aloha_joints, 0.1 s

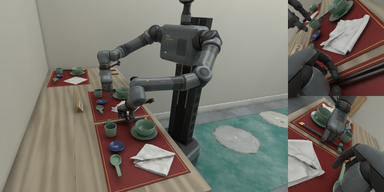R joints 36 49 -39 105 68 -63 -12, 586 -123 877, 0 0 -100, 53 85 0, 36, tips 17 10 124, 27 82 125, 6 43 75, -13 41 66. L joints 49 28 -42 64 87 -74 -72, 621 82 789, 4 -2 -100, 15 99 -2, 5, tips 17 -30 107, 25 -57 109, 6 -45 64, -14 -43 56. Torso joints 640. Base. Camera 1142 702 1319, -65 -63 -42, -71 71 5
[0.863, 0.496, -0.742, 1.121, 1.527, -1.284, -1.265, 0.05, 0.017, -0.030, 0.107, 0.025, -0.057, 0.109, 0.006, -0.045, 0.064, -0.014, -0.043, 0.056, 0.624, 0.857, -0.673, 1.829, 1.195, -1.094, -0.210, 0.38, 0.017, 0.010, 0.124, 0.027, 0.082, 0.125, 0.006, 0.043, 0.075, -0.013, 0.041, 0.066, 0.640, 0.000, 0.000, 0.000]

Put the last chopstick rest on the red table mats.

[0.863, 0.496, -0.742, 1.122, 1.526, -1.284, -1.263, 0.13, 0.017, -0.024, 0.107, 0.026, -0.064, 0.109, 0.006, -0.045, 0.065, -0.014, -0.042, 0.058, 0.623, 0.857, -0.672, 1.829, 1.195, -1.093, -0.211, 0.38, 0.016, 0.010, 0.124, 0.027, 0.083, 0.125, 0.006, 0.043, 0.075, -0.013, 0.041, 0.066, 0.640, 0.000, 0.000, 0.000]
